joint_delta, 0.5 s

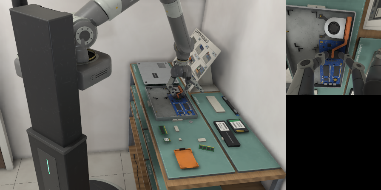R joints 22 56 0 97 -7 29 15, 581 -210 60, 2 0 -100, 71 -71 2, 31, tips 0 -28 180, 30 126 155, 0 27 183, -30 126 155. Torso joints 924. Base. Camera -670 -773 837, 72 46 -51, 56 -83 5

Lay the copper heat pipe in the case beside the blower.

R496511495494502492507485t500507498i500500500m500489497r500500501 B500500500
